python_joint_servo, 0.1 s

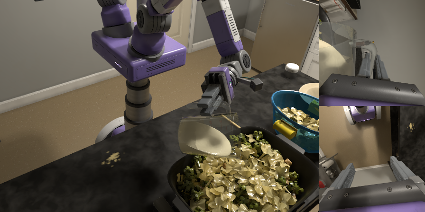R joints -38 37 6 57 -19 99 42, 425 64 475, 0 0 -100, 0 100 0, 94. L joints 77 19 -16 107 112 77 103, 231 693 335, 90 42 -7, 21 -29 93, 14. Torso joints 300. Camera 662 1085 773, -47 -64 -61, -82 58 3
right.servo_j([-0.659, 0.651, 0.111, 0.997, -0.324, 1.735, 0.740])
right.gripper.move(0.094)
left.servo_j([1.347, 0.333, -0.271, 1.874, 1.948, 1.343, 1.798])
left.gripper.move(0.014)
torso.move(0.300)

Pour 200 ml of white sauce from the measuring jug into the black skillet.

right.servo_j([-0.658, 0.649, 0.111, 1.001, -0.323, 1.733, 0.740])
left.servo_j([1.378, 0.365, -0.267, 1.825, 1.955, 1.381, 1.918])
left.gripper.move(0.000)
